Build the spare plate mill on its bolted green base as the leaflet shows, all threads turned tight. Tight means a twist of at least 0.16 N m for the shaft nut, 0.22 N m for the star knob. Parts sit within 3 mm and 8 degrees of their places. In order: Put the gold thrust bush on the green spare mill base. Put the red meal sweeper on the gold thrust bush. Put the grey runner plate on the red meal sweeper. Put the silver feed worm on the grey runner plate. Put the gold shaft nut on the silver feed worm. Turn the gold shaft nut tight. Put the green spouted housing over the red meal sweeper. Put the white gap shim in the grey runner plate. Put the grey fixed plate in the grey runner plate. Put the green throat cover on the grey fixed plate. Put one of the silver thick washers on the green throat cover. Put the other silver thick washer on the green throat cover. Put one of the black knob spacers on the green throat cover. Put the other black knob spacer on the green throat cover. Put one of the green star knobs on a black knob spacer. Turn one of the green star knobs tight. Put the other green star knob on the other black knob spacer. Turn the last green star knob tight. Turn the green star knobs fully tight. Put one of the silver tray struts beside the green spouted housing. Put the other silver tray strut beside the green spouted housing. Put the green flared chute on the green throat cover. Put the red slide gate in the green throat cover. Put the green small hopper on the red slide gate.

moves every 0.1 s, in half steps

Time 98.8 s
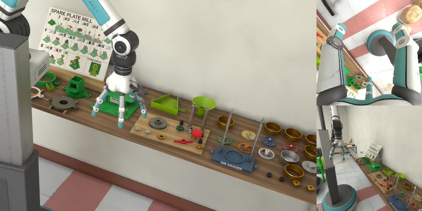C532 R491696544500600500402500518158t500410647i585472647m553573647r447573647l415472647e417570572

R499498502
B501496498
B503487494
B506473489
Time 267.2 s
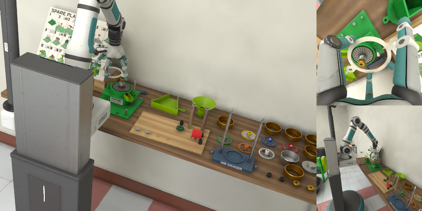C532 R476740695500600500536500593106t500437646i596469642m536549647r465548647l410471644e456615617

R574510500
R543518500501500498500
R517514499
R505504497
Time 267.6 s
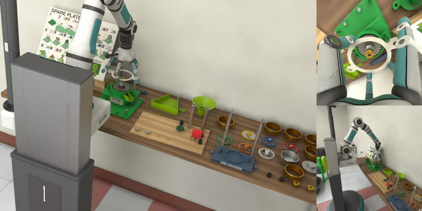C532 R487743695500600500536500593106t500437646i596469642m536549647r465548647l410471644e460617619

hold
hold
R498500499
R498502499502502501500
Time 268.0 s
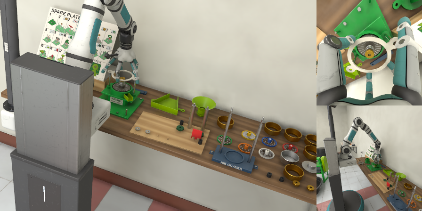C532 R487743695500600500536500593106t500437646i596469642m536549647r465548647l410471644e460617620

R500506500
R501508498
R500510497
R500510497
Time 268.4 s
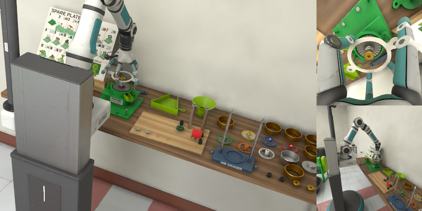C532 R487745695500600501537499593106t500437646i596469642m536549647r465548647l410471644e460617621

hold
R501500498
Rm497494500
hold
R500500497
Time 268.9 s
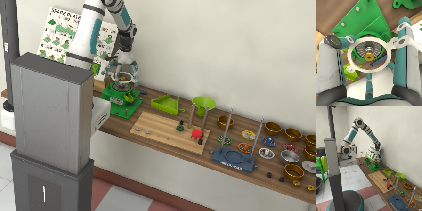C532 R487746695500600501537499593106t500437646i596469642m536549647r465548647l410471644e461618621

R500512497
R500526497
R501538498
R501540498
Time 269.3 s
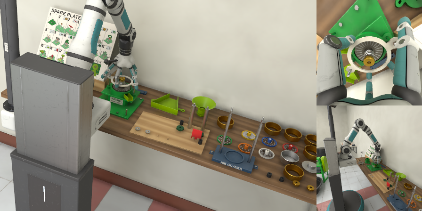C532 R487752695500600501537499593106t500437646i596469642m536549647r465548647l410471644e462619624

R500540497
R501536496
R500526497
R501516498
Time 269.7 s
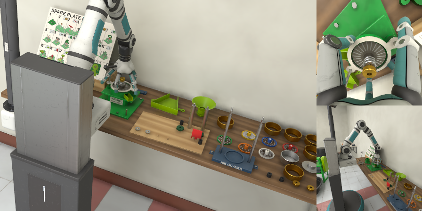C532 R487759695500600501537499593106t500437646i596469642m536549647r465548647l410471644e463622628

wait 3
R500500497
hold
hold
Rt500503500m498498500r502497500
Rt500499500m500499500r500499500
Rm501500500r500501500
Rt500499500m501501500r500501500
Rr499501500
Rt500499500i501500499m501502500r499501500l499500499
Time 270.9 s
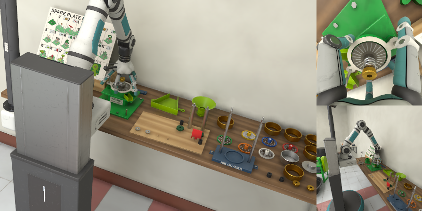C532 R487760695500600501537499593110t500435646i596469642m537550647r464550646l410471644e463623629

Rt500495500i502499499m503504500r496504500l497499499
Rt500496500i509497494r496505500l488496493
Rt500498500i510497493m502503500l487496492
R501498498t500501500i510497492l487496492
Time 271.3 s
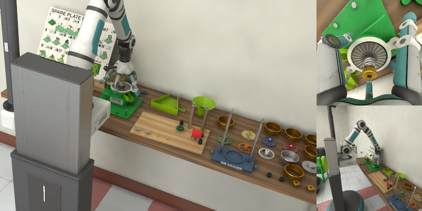C532 R487760695500600501537499593119t500431646i605466637m540554647r461554647l399467638e463623629

Ri508498493l491497493
Ri506498494l492498494
R500484497i506498494l494498495
R495460496i506498494
